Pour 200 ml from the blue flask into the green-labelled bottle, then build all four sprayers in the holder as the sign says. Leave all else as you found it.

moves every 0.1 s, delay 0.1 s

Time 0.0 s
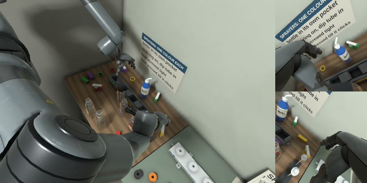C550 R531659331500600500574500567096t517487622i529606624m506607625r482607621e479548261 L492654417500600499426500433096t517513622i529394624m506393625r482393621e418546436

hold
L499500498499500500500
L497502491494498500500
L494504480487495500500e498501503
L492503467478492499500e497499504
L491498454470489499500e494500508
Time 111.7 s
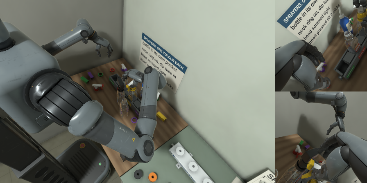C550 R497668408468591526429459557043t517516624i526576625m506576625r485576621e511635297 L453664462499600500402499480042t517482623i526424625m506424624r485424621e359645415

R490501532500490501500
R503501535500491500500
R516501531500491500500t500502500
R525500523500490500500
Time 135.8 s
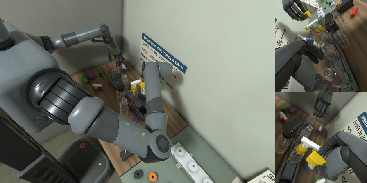C550 R522662404501600501461500592019t516526623i525563624m506560625r487557621e521621293 L470675459502600504424499565058t517491624i527416624m506416625r484416621e378633431

R461490521500483501500
R475504514500489500500
R489515506500495500500
R498512500
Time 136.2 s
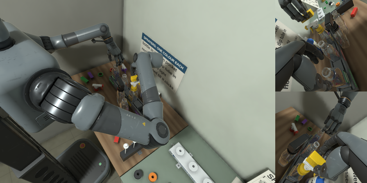C550 R508661412501600500443500582019t516526623i525563624m506560625r487557621e522622304 L470675459502600503424499565058t517491624i527416624m506416625r484416621e378633431

R500505499t506538484i498479492m500488494
hold
hold
hold
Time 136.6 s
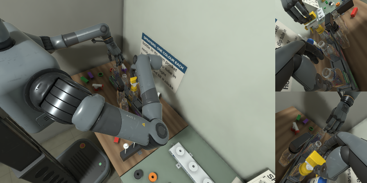C550 R508663412501600501443500582019t516526623i525563625m506560624r487556621e521623305 L470675459502600504424499565058t517491624i527416624m506416625r484416621e378633431

hold
R500500500500497500500
R498501502499492500500
R497503503498491500500
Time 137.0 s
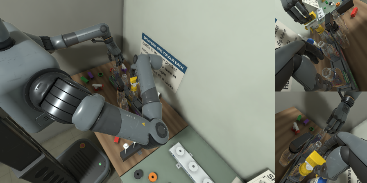C550 R508663412501600500440500580019t516526623i525563625m506560624r487556621e521623305 L470675459502600504424499565058t517491624i527416624m506416625r484416621e378633431

R497505502
R499505500
R500505499
R500505499
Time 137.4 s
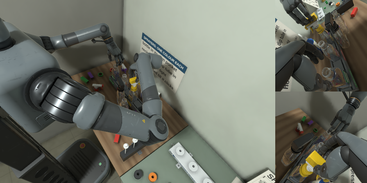C550 R507665413501600499435501576019t516526623i525563625m506560624r487556621e522623308 L470675459502600503424499565058t517491624i527416624m506416625r484416621e378633431

R500506500
R500506501
R501505501
R501505500
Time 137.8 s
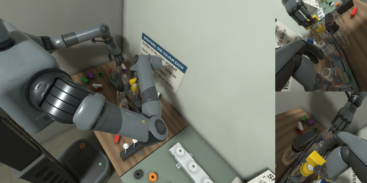C550 R507668413501600499435501576019t516526623i525563625m506560624r487556621e521624308 L470675459502600504424499565058t517491624i527416624m506416625r484416621e378633431

R501505500
R501505500
R501505501
R501506500
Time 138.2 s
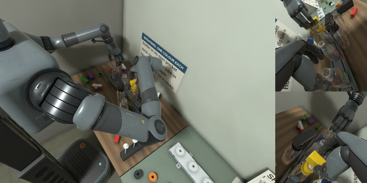C550 R508670413501600499435501576019t516526623i525563625m506560624r487556621e521625308 L470675459502600504424499565058t517491624i527416624m506416625r484416621e378633431

R500505500
R500503500
hold
R500500500
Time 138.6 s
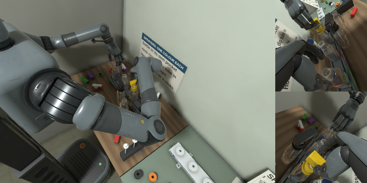C550 R508671413501600499435501576019t516526623i525563625m506559624r487556621e520625308 L470675459502600504424499565058t517491624i527416624m506416625r484416621e378633431

hold
hold
hold
hold
